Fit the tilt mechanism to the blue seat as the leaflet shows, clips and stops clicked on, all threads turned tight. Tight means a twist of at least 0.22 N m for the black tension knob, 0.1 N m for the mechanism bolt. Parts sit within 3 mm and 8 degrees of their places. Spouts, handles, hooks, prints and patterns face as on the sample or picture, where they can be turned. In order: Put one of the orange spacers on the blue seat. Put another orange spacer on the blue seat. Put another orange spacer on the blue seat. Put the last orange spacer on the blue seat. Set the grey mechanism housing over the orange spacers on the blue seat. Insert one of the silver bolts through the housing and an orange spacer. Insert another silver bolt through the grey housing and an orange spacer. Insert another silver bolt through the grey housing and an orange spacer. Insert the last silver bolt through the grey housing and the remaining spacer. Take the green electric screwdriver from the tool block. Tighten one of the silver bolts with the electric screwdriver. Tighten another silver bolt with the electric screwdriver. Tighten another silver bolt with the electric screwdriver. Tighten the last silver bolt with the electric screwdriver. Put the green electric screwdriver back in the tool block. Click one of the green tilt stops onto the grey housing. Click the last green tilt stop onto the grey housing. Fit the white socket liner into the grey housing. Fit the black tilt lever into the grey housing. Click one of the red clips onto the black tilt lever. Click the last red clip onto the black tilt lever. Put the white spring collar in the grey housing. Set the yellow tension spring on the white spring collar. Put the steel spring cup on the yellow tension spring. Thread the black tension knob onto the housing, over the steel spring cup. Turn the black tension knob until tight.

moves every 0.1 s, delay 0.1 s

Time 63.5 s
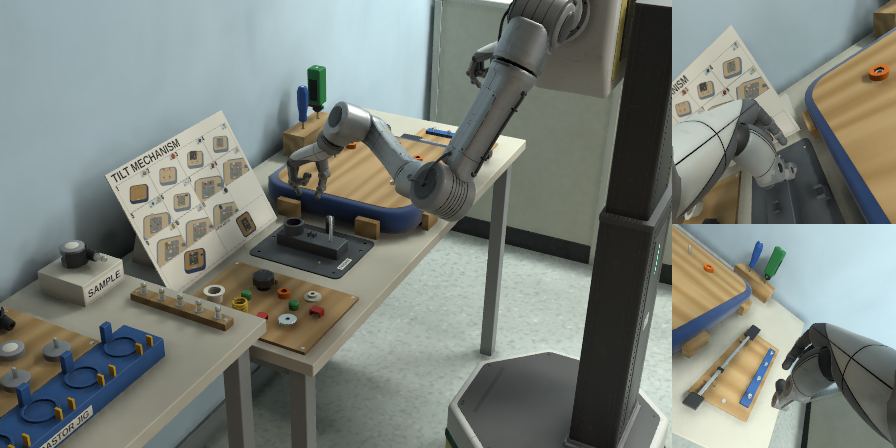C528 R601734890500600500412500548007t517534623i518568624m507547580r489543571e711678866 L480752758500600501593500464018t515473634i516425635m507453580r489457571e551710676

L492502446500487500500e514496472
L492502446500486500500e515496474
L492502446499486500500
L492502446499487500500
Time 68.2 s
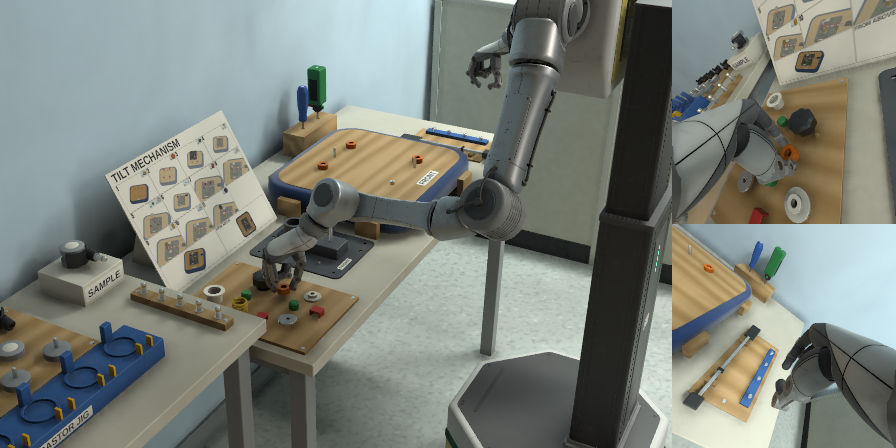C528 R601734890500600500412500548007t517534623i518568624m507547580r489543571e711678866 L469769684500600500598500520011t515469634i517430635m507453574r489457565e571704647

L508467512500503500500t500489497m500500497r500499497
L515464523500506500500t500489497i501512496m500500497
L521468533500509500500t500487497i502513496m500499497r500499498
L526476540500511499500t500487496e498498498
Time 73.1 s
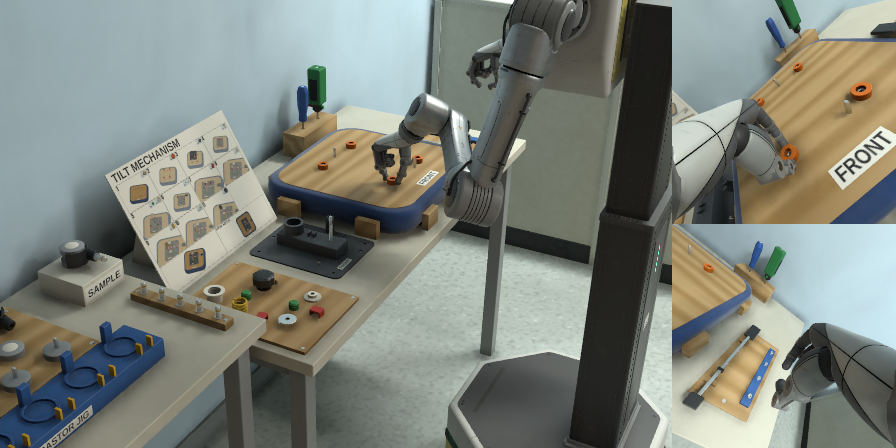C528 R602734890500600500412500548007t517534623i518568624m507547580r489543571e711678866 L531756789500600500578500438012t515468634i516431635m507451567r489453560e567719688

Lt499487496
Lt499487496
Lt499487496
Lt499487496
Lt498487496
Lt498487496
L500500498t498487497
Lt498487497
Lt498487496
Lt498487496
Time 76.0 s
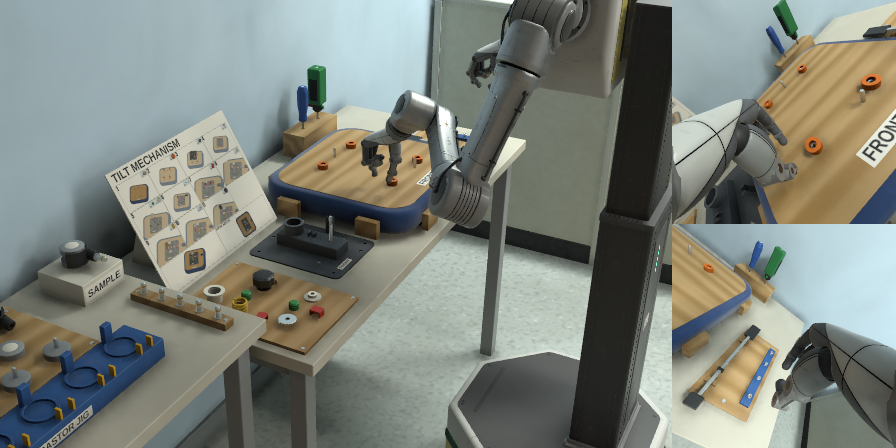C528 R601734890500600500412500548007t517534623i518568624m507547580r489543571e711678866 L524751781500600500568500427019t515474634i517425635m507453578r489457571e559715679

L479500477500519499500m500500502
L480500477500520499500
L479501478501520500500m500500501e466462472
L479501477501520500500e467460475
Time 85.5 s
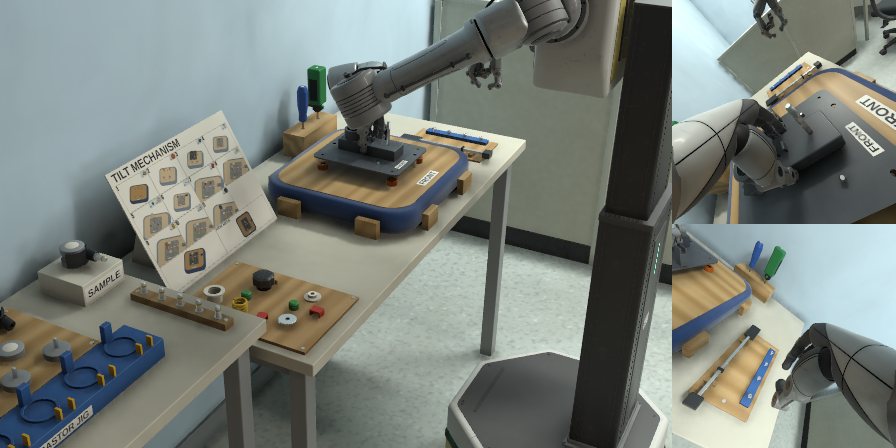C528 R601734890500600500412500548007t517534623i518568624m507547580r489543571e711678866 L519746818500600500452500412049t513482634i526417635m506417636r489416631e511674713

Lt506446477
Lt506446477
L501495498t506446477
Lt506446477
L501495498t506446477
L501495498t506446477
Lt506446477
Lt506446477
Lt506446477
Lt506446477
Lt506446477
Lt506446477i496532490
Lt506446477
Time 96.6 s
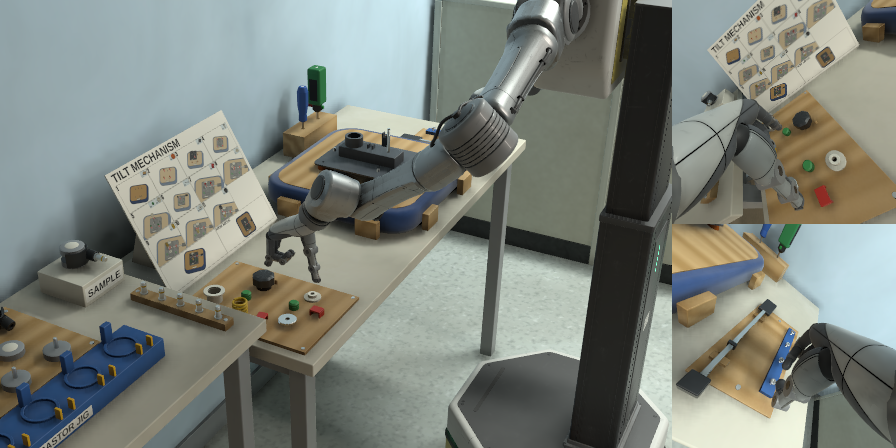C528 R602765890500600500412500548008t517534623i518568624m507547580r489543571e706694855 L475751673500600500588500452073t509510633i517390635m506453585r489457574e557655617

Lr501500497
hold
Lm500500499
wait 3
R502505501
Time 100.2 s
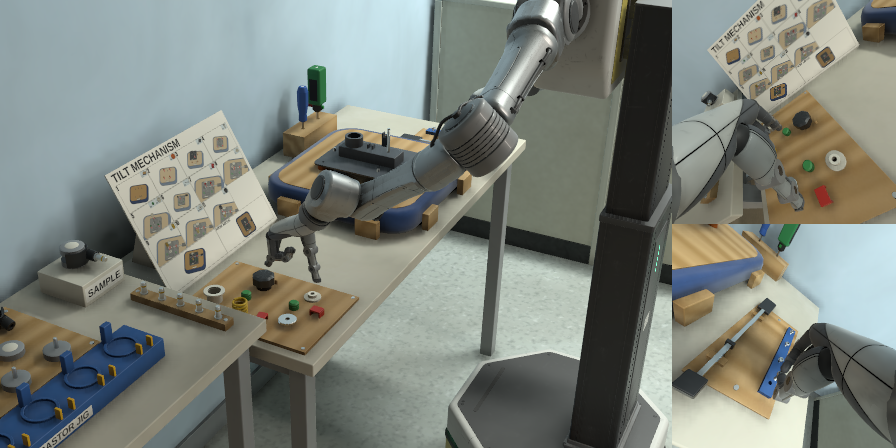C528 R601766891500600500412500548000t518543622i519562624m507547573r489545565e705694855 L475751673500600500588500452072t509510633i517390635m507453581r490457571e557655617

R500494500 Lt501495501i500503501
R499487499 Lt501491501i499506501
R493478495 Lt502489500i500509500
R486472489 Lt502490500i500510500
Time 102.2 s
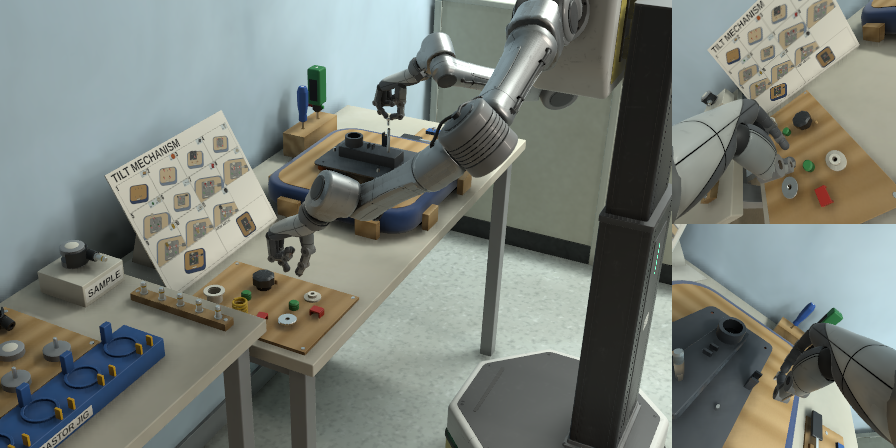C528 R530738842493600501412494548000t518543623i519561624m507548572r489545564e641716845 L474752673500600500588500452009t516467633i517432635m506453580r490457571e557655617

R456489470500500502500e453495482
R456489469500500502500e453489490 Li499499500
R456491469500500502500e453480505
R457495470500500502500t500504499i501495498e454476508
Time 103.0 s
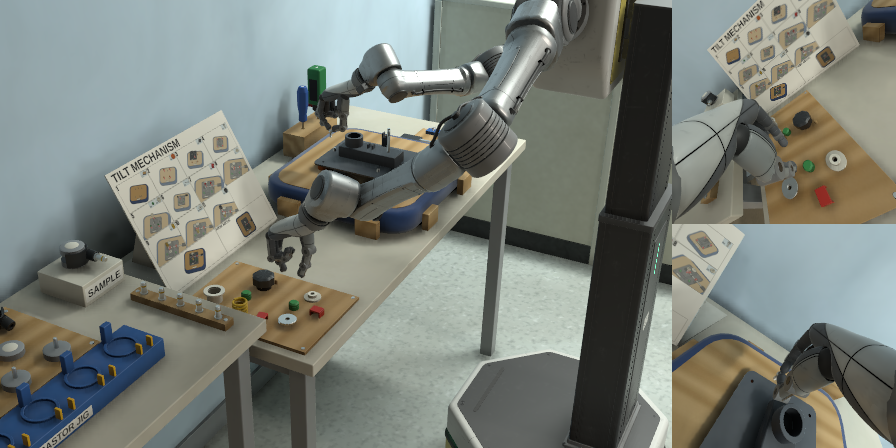C528 R492737817490600502413491548000t518543623i519561624m507548572r489545564e602704839 L474752673500600500588500452015t515471634i516428635m507453580r489457571e558655617

R492526494t500506498e496502489
R499521498t500506498m500500499
R502515500
R502511501t500504498i501495498
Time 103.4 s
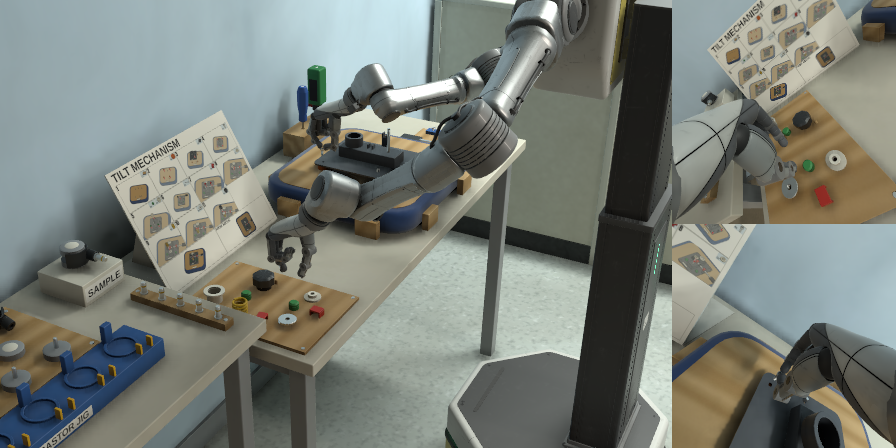C528 R489748814489599501413490548000t518543623i519561624m507548570r489546562e600704833 L475751673500600500588500452015t515471634i516428635m507453580r489457571e558655617

Ri501496498m500500502r500499501
R502502501t500504499r500499502
Rt500504499m500500503r500499502
Rt500504499r500500502
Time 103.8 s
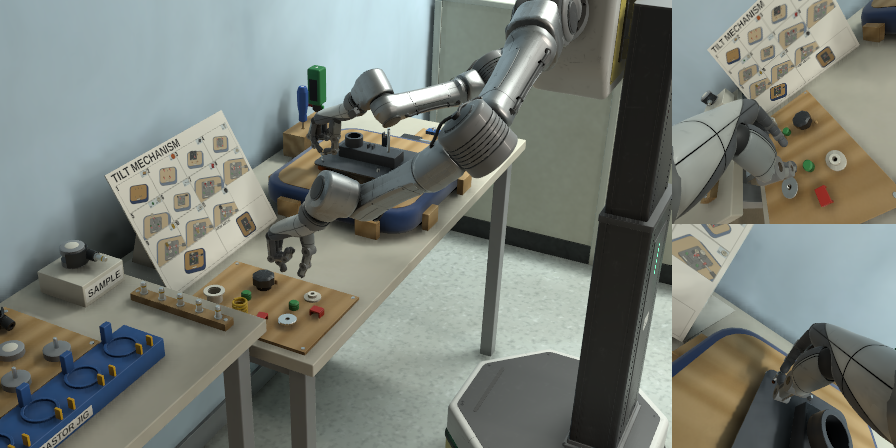C528 R489750814489599501413490548000t518543623i519561624m507548572r489545564e600705833 L474752673500600500588500452015t515471634i516428635m507453580r489457571e558655617

hold
hold
hold
R502498501
hold
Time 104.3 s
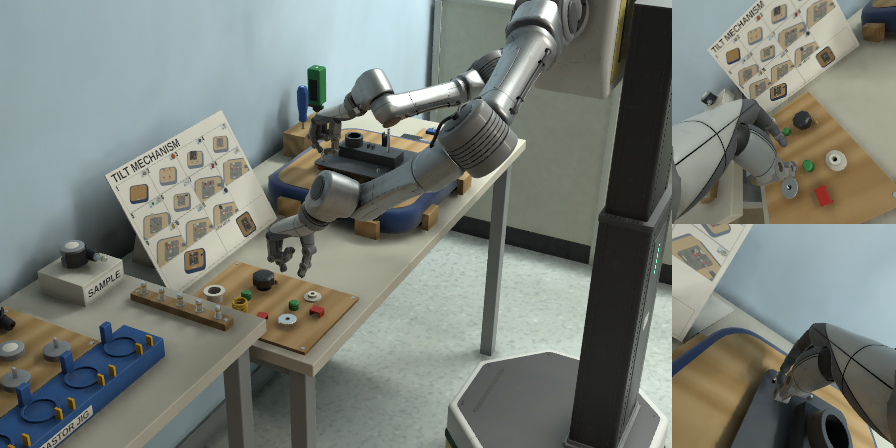C528 R489750814489599501413490548000t518543623i519561624m507548573r489545565e600705833 L474752673500600500588500452015t515471634i516428635m507453580r489457571e558655617

R501499501
hold
hold
hold
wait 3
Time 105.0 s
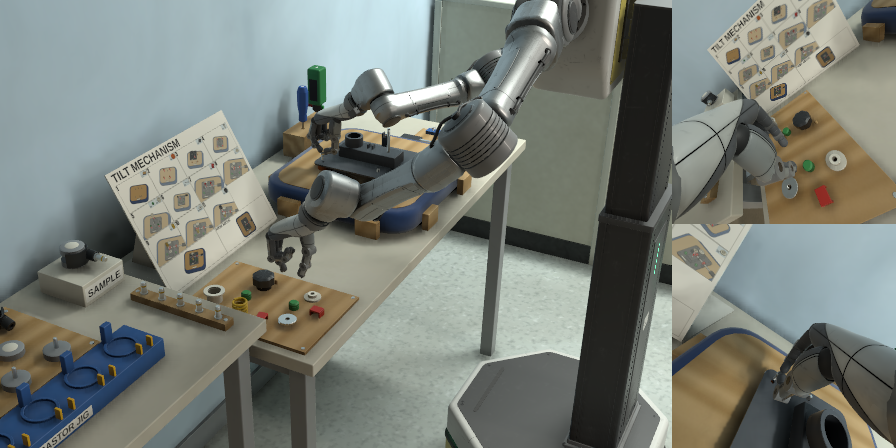C528 R489750815489599501413490548000t518543623i519561624m507548573r489545565e600705833 L474752673500600500588500452015t515471634i516428635m507453580r489457571e558655617

hold
R503500501
R504501501
R503502500
R502502500
R501502500
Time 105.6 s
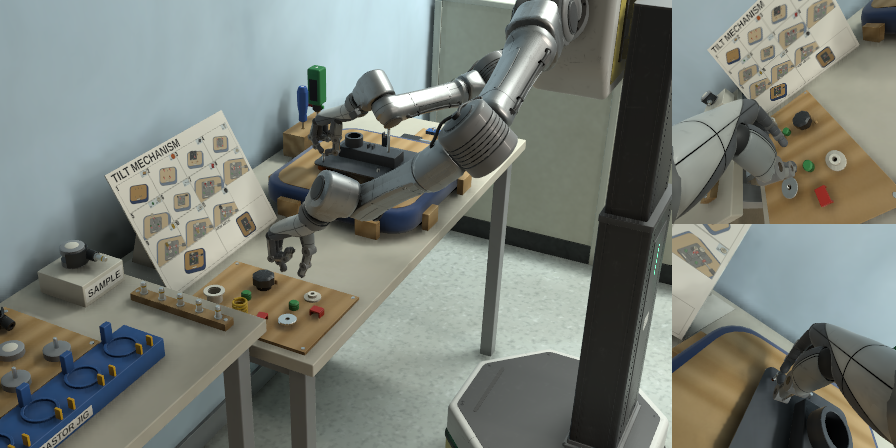C528 R490751815489599501413490548000t518543623i519561624m507548573r489545565e601705833 L475751673500600500588500452015t515471634i516428635m507453580r489457571e558655617

R501502500
R501501500
R501501501
hold
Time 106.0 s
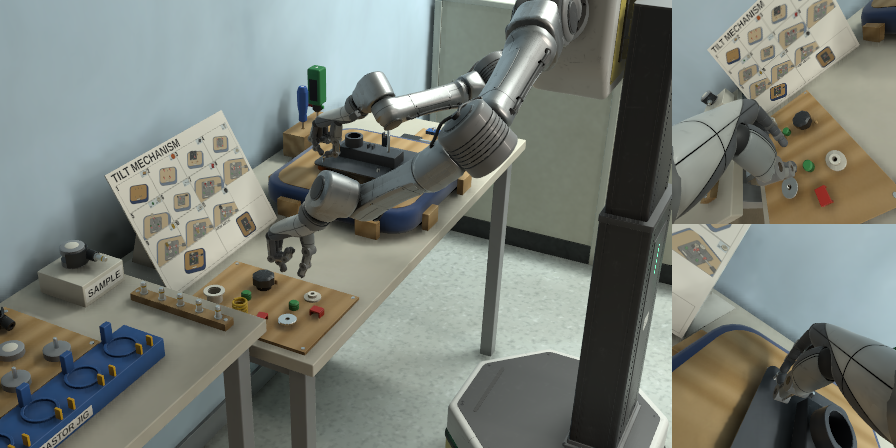C528 R489752815489599501413490548000t518543623i519561624m507548573r489545565e601705833 L474752673500600500588500452015t515471634i516428635m507453580r489457571e558655617

hold
hold
R502501500
R502503500
R501503500
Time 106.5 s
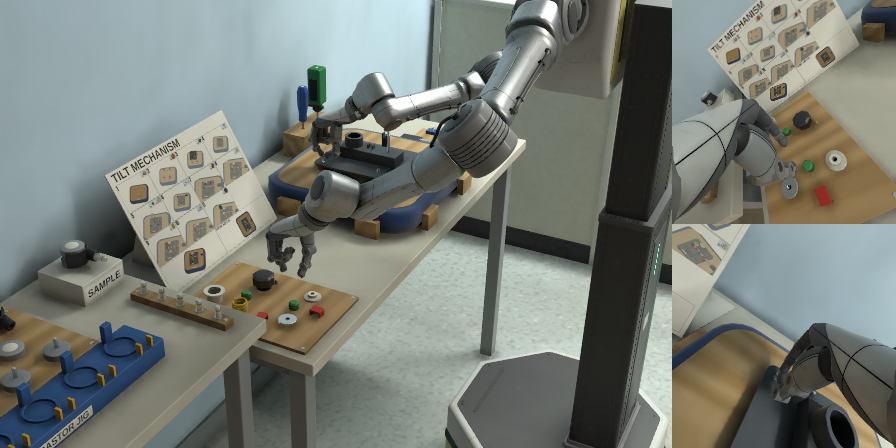C528 R490753815489599501413490548000t518543623i519561624m507548573r489545565e601705832 L474752673500600500588500452015t515471634i516428635m507453580r489457571e558655617

R501502501
R501501500
R502501500
hold
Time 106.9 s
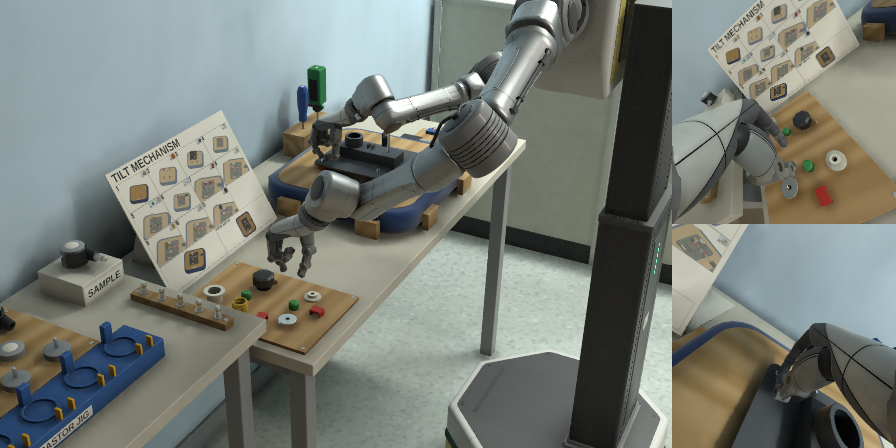C528 R489754815489599501413490548000t518543623i519561624m507548573r489545565e601706832 L474752673500600500588500452015t515471634i516428635m507453580r489457571e558655617

R501500500
R501500500
Rt501504498i501495498
Ri500496498m500500499r500500499
Rt500501500i500499500m500500499r500500499
Rt500499500i500501500m500500501r500500501
Rm500500501r500500501
Rt500498500i500501500
Ri500502500
Rt500497500i500504500
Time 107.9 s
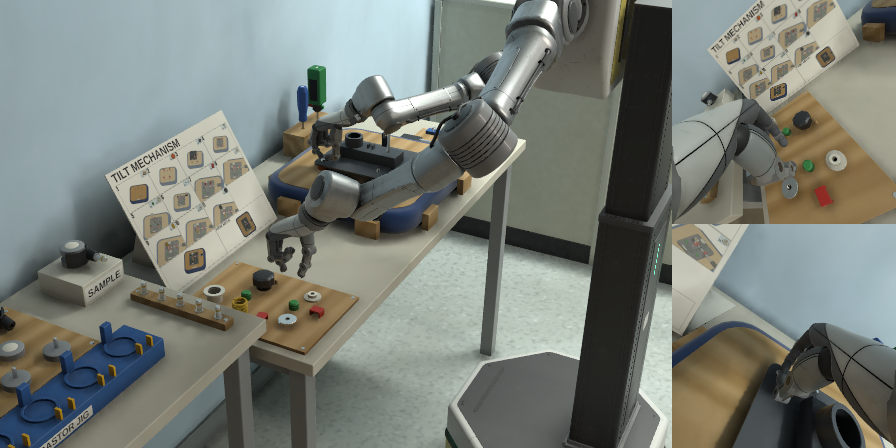C528 R489754815489599501413490548000t518542623i519563624m507548573r489545565e601706832 L474752673500600500588500452015t515471634i516428635m507453580r489457571e558655617

Rt499492500i499507500m500500502r500499502
Rt499492500m500500504r500499504
Ri499502500m500500505r500499504
R501498500i500499500r500500503
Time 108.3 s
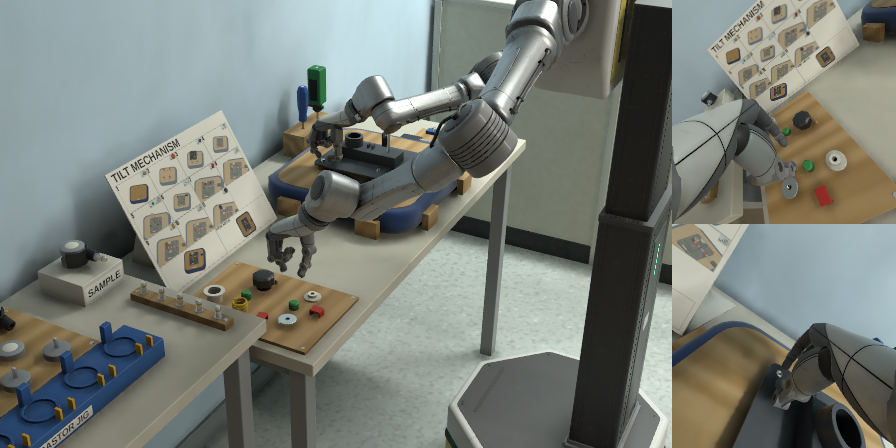C528 R489754815489599501413490548008t517535623i518569624m507547576r489544568e601706832 L474751673500600500588500452015t515471634i516428635m507453580r489457571e558655617

R501494500r500500502
R502490500m499500502
R502486501
R503483502
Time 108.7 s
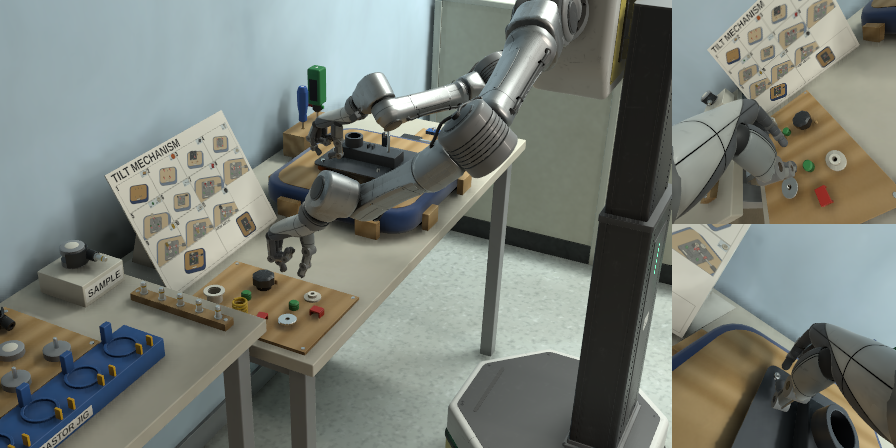C528 R490752815489599501413490548008t517533623i518568624m507547580r489544571e601705832 L474752673500600500588500452015t515471634i516428635m507453580r489457571e558655617

R506476505e499495510
R512470509
R523471518500500499500
R534478526
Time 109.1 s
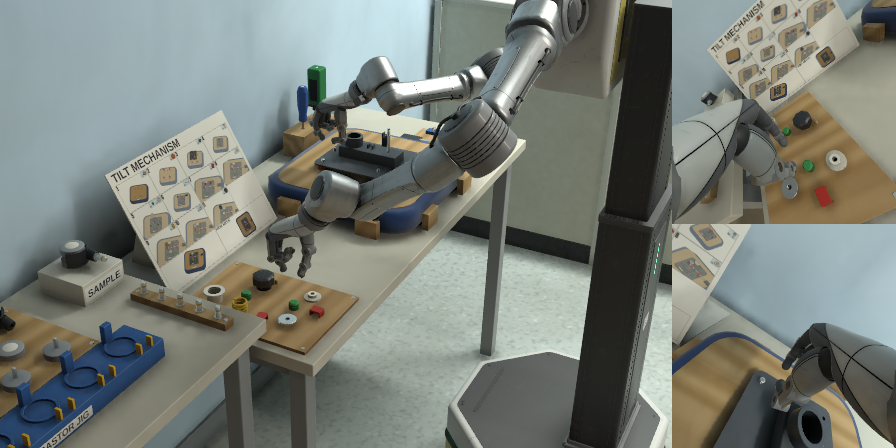C528 R493741817488599501413489548008t517533623i518568624m506547580r489544571e602704836 L474752673500600500588500452015t515471634i516428635m507453580r489457571e558655617

R541489532500500498500
R544499534e537505528
R544507535500500498500e540503528
R544511535499500498500
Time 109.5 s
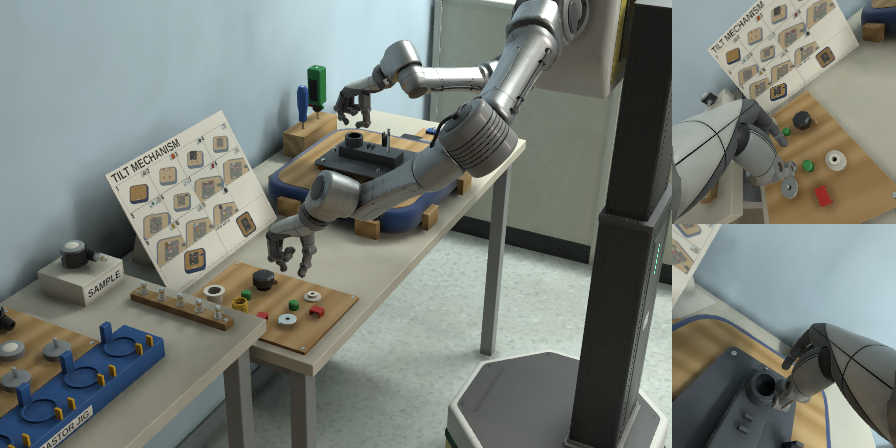C528 R510738831490600501413491548008t517533623i518568624m506547580r489544571e616707848 L475751673500600500588500452015t515471634i516428635m507453580r489457571e558655617

R544512535499500498500
R544511534500500498500
R544510534500500498500e543495521
R544511535500500498500e544492521
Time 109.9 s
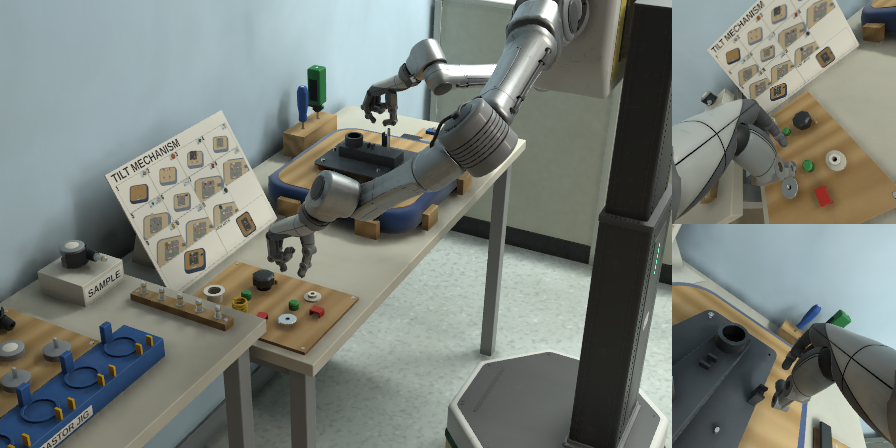C528 R530743848493600501412494548008t517533623i518568624m506547580r489544571e641707860 L475751673500600500588500452015t515471634i516428635m507453580r489457571e557655617

R543511534500500498500e544490519
R543511534500500498500
R544511534
R544511534500500498500
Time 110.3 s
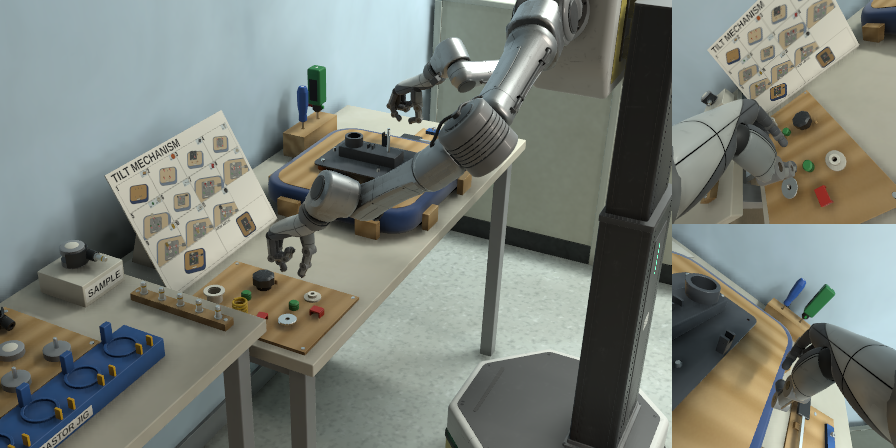C528 R546747860495600501412495548008t517533623i518568624m506547580r489544571e655704866 L475751673500600500588500452015t515471634i516428635m507453580r489457571e557655617

R544510534
R543511534499500498500
R543512534e538477512
R543511535500500499500e536475511
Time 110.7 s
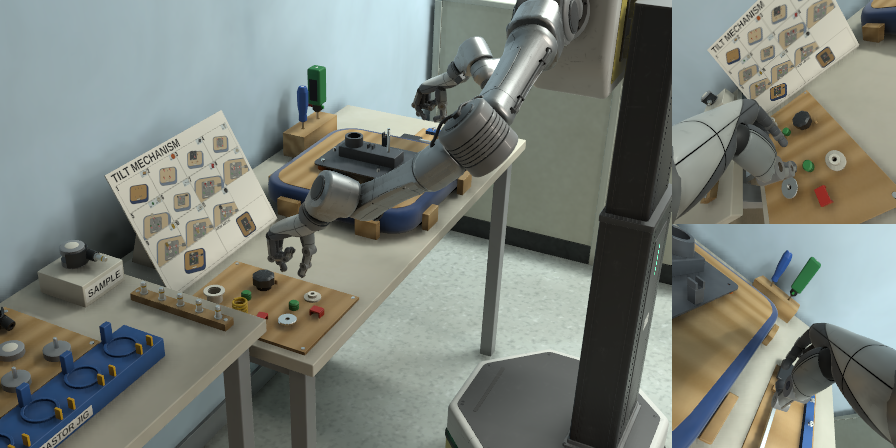C528 R567753877498600500412498548008t517533623i518568624m506547580r489544571e678694872 L475751673500600500588500452015t515471634i516428635m507453580r489457571e557655617

R544511535500500499500
R543511533500500499500
R539512530500501499500
R534513526
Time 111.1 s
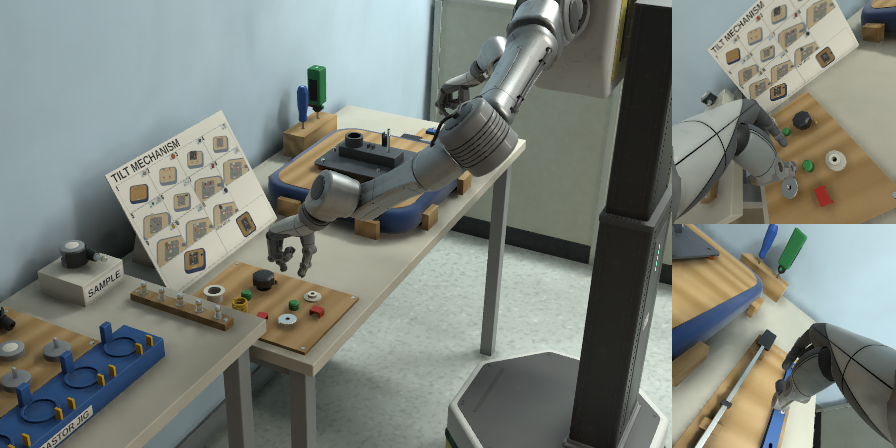C528 R582757890499600500412499548008t517533623i518568624m506547580r489544571e689686874 L475751673500600500588500452015t515471634i516428635m507453580r489457571e557655617

R524512518
R514511511
R506511505
R502510501
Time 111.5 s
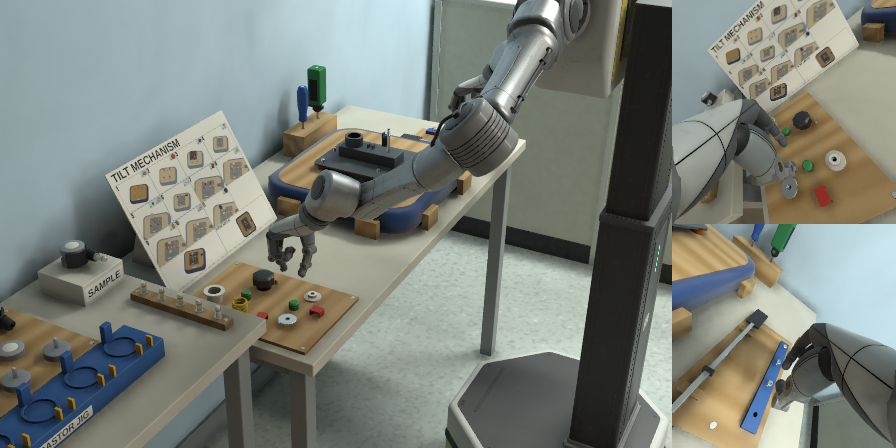C528 R591763897499600500412500548008t517533623i518568624m506547580r489544571e696682874 L475751673500600500588500452015t515471634i516428635m507453580r489457571e557655617

hold
R500501499
hold
hold
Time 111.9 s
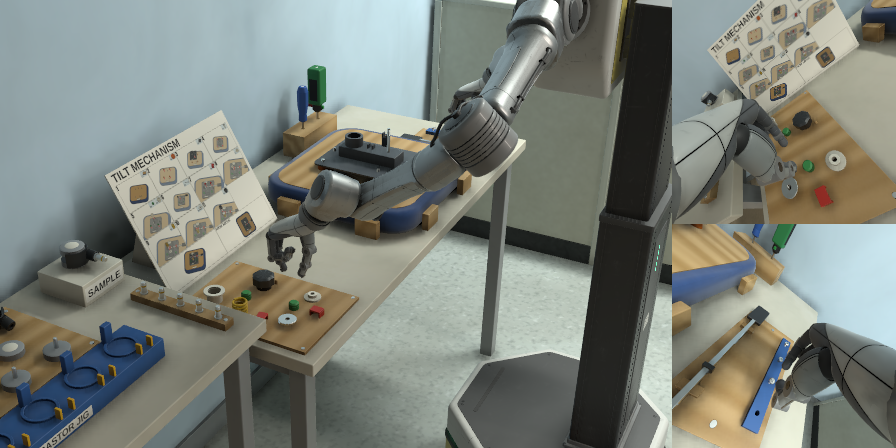C528 R591765897500600500412500548008t517533623i518568624m506547580r489544571e695684873 L475751673500600500588500452015t515471634i516428635m507453580r489457571e557655617

hold
hold
hold
hold
R501500499
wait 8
R500504500
R501510501
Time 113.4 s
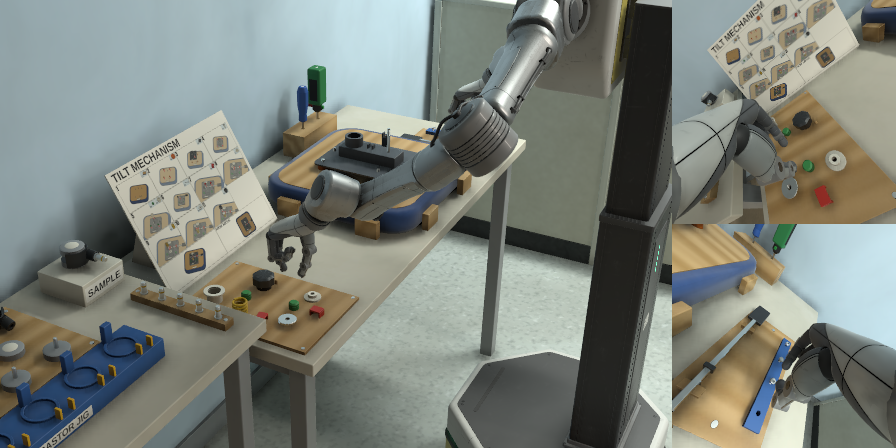C528 R591765896500600500412500548008t517533623i518568624m506547580r489544571e695684872 L475751673500600500588500452015t515471634i516428635m507453580r489457571e557655617

R501514501
R501514500
R501511500
R501507500
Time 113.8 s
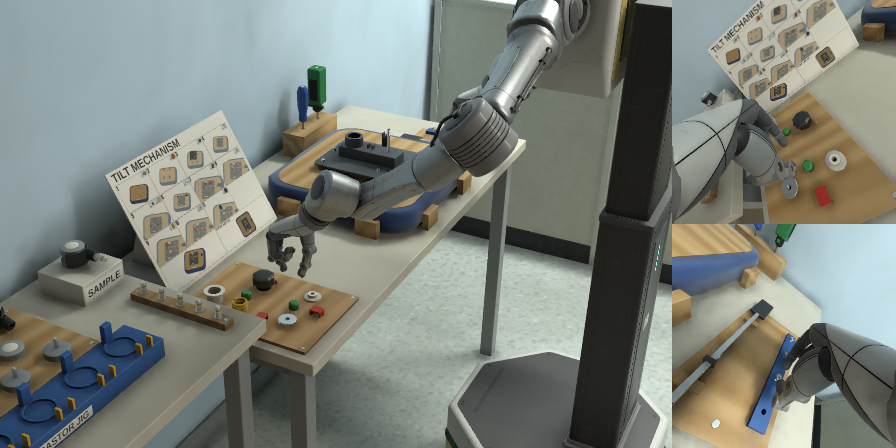C528 R591771897500600500412500548008t517533623i518568624m506547580r489544571e694688870 L475751673500600500588500452015t515471634i516428635m507453580r489457571e557655617

R501503500
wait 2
R501500500t500503500i500498500
Rt501506500i500494500
hold
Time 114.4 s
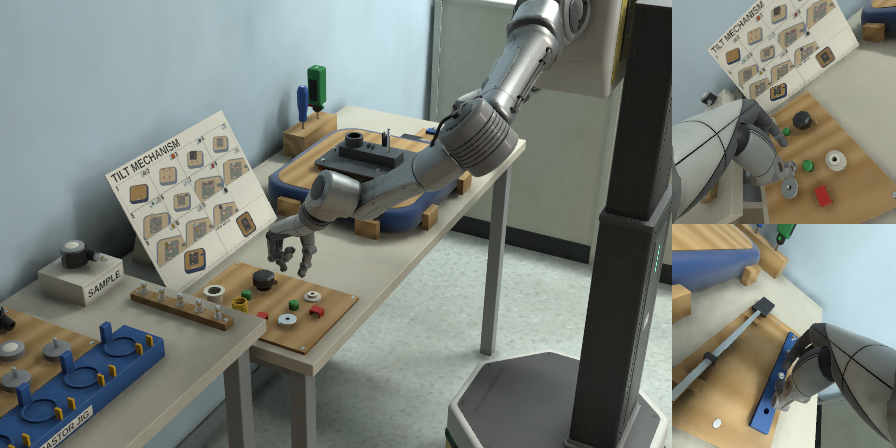C528 R591772897500600500412500548008t517534623i518568624m506547580r489544571e693689870 L475751673500600500588500452015t515471634i516428635m507453580r489457571e557655617

Rt501506500i501494500
Rt501506500i501494500
Rt501506500i501494500
Rt500503498i500497497
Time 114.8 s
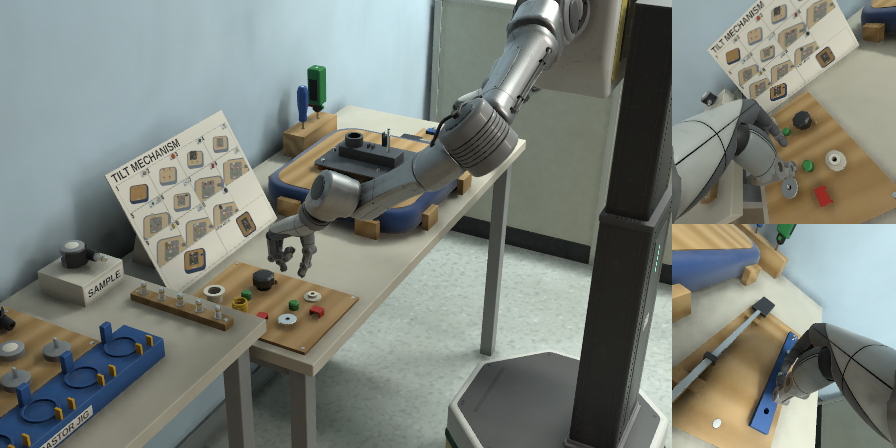C528 R591772897500600500412500548000t518540623i519562625m506547580r489544571e693689870 L475751673500600500588500452015t515471634i516428635m507453580r489457571e557655617

Rt501505497i501494496m500500497r500500497
R501500500
R501498500t501506498m500500496r500500497
R501496500m500500497r500500497
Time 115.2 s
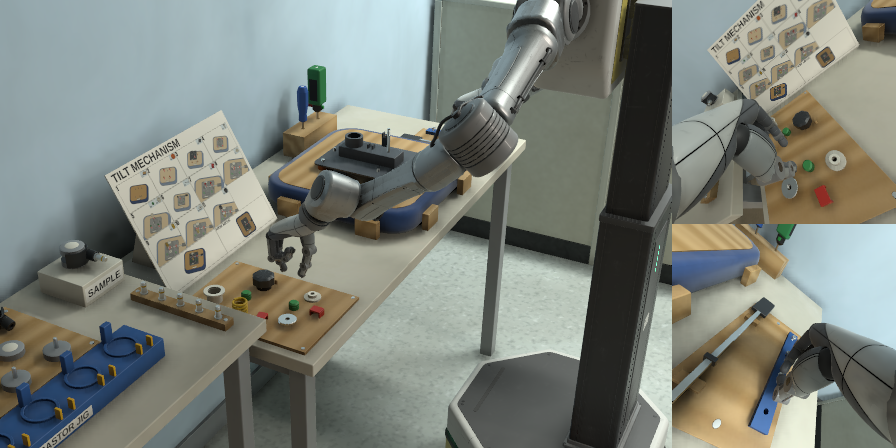C528 R591772897500600500412500548000t518541622i519560623m506547578r489544568e693689870 L475751673500600500588500452015t515471634i516428635m507453580r489457571e557655617

R501494500m500500497r500500497
R501492500m500500497r500500497
R500490501
R499489501m500500497r500501498
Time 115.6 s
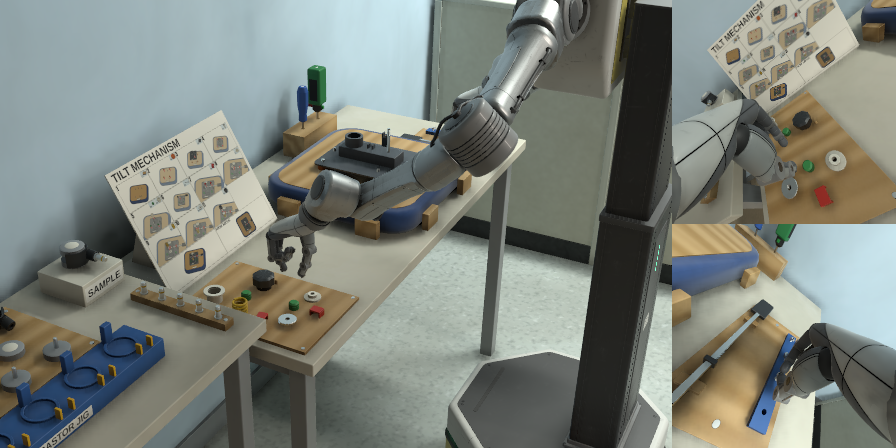C528 R591769897500600500412500548000t518542622i519561624m507547573r489544564e694687871 L475751673500600500588500452015t515471634i516428635m507453580r489457571e557655617

R499490501
R500492501m500501497r500501498
R500495500
hold
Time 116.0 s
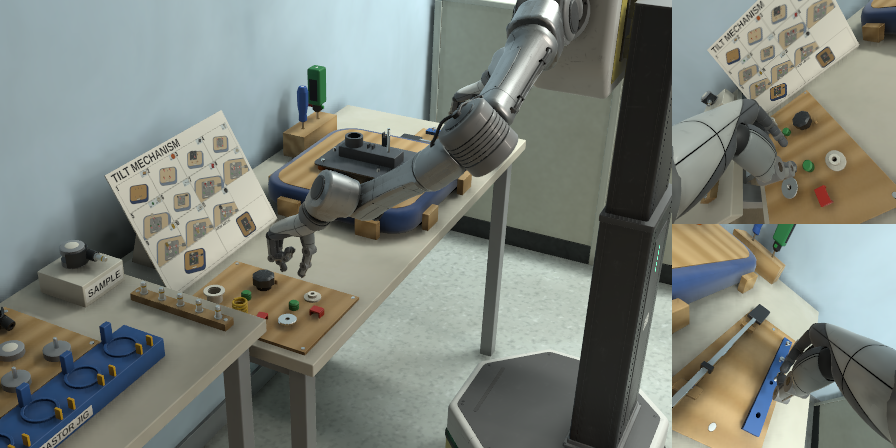C528 R590766897500600500412500548000t518542622i519561624m507548570r489545563e694685872 L475751673500600500588500452015t515471634i516428635m507453580r489457571e557655617

R501499500
hold
R501499500
R501494499e499494506
R500488498e500490508
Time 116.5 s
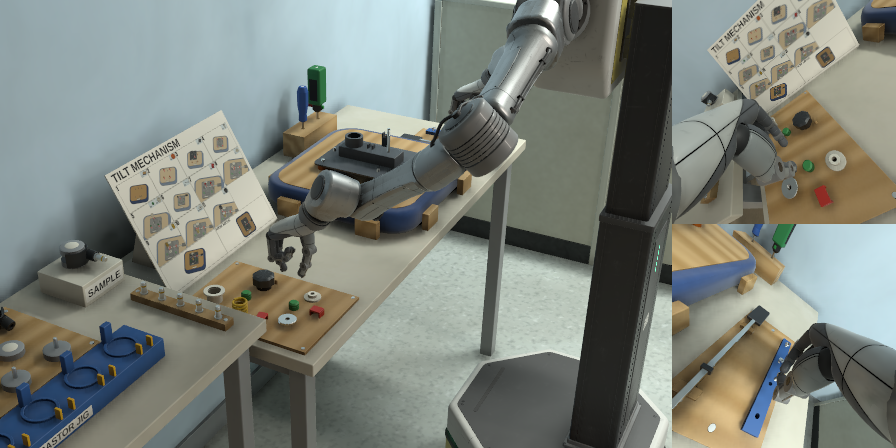C528 R590765897500600500412500548000t518542622i519561624m507548569r489545562e694685872 L475751673500600500588500452015t515471634i516428635m507453580r489457571e557655617

R497479493e501490507
R493471485e501492506
R486471472
R480474462
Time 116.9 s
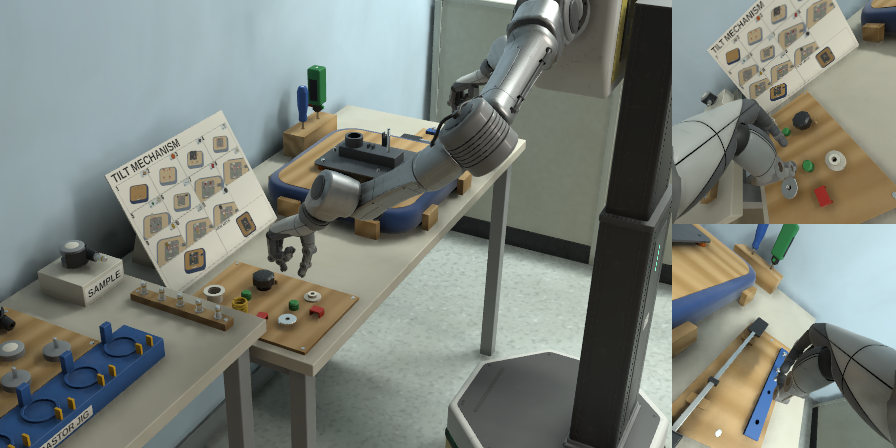C528 R588756892499600500412499548000t518542622i519561624m507548569r489545562e695681875 L475751673500600500588500452015t515471634i516428635m507453580r489457571e557655617

R477480456500499501500
R476486454
R475488453499500501500
R475488453499500502500
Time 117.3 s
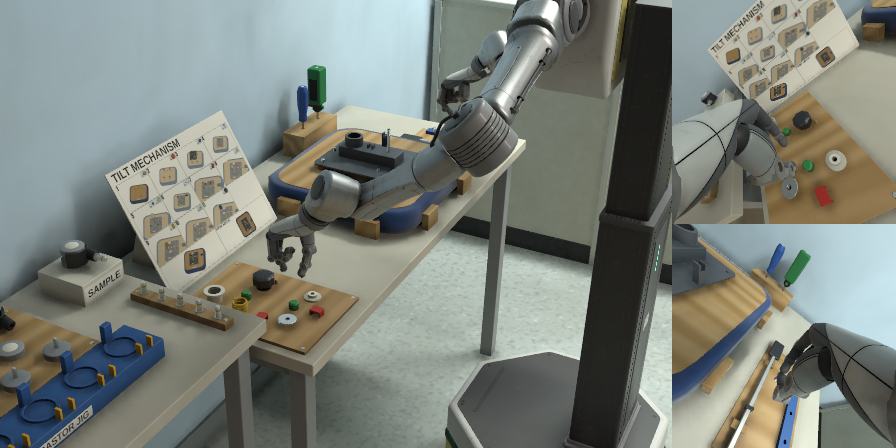C528 R578748873499600500412499548000t518542622i519561624m507548569r489545562e690688872 L475751673500600500588500452015t515471634i516428635m507453580r489457571e557655617

R475489453e471526486
R475489453500500501500e467525485
R475489454500500501500e465525483
R476488453e463525481
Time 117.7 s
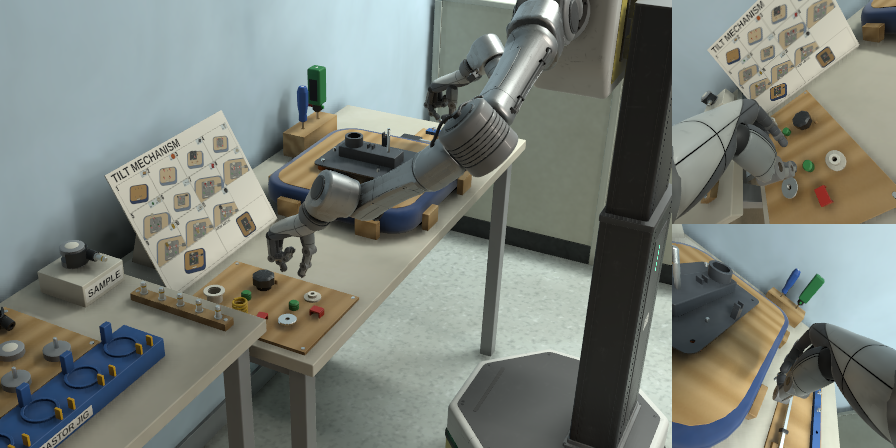C528 R567743853497600500412497548000t518542622i519561624m507548569r489545562e677700866 L475751673500600500588500452015t515471634i516428635m507453580r489457571e557655617

R476488453499500501500e461524479
R475488454499500502500e460522476
R475488454e459519475
R476489454500500501500e458516473
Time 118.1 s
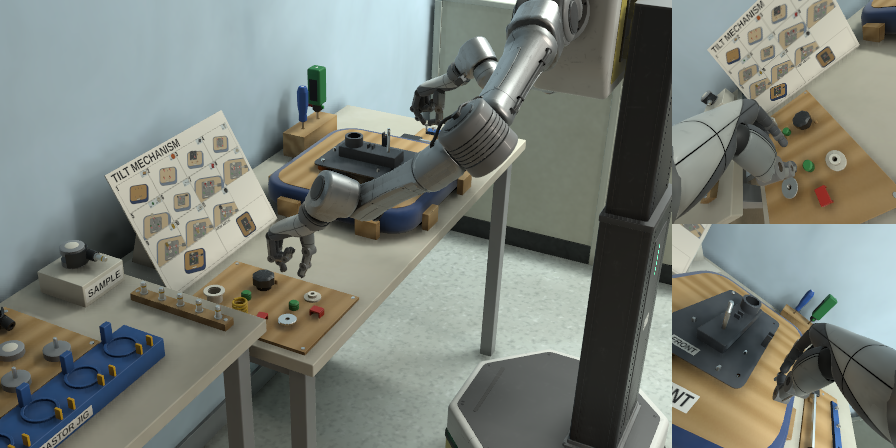C528 R555739833494600500412495548000t518542622i519561624m507548569r489545562e661710856 L474752673500600500588500452015t515471634i516428635m507453580r489457571e557655617

R476489453500500501500e458514471
R476489453e458512470
R476491453500499501500e459509469
R475494454500499502500e462506468
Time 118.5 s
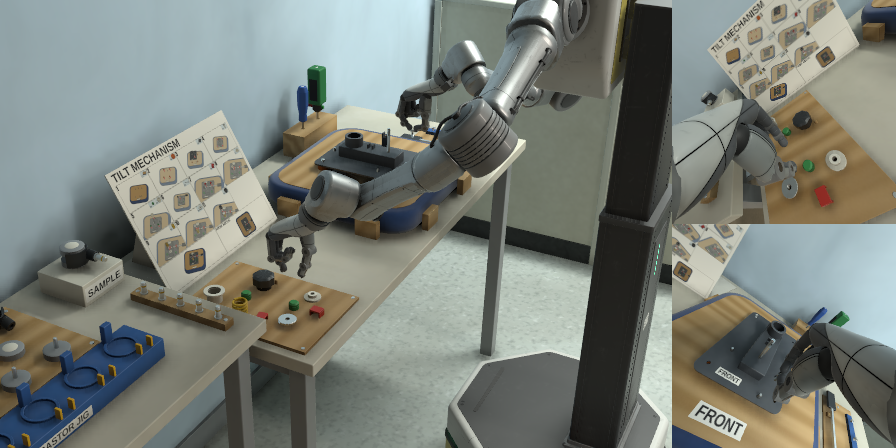C528 R545734813493600500413494548000t518542622i519561624m507548569r489545562e644716844 L474752673500600500588500452015t515471634i516428635m507453580r489457571e557655617

R476503455e468504468
R479513459499500501500e475503471
R485523469e487503479
R491529480500500501500e497503487
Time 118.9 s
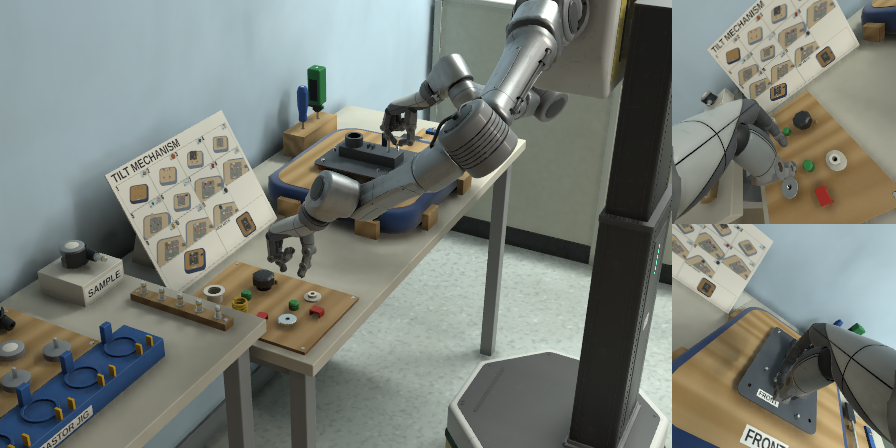C528 R534739793492600500412493548000t518542622i519561624m507548569r489545562e629719829 L474752672500600500588500452015t515471634i516428635m507453580r489457571e557655617

R497526491
R500520498499500501500
R501514501
R501510501
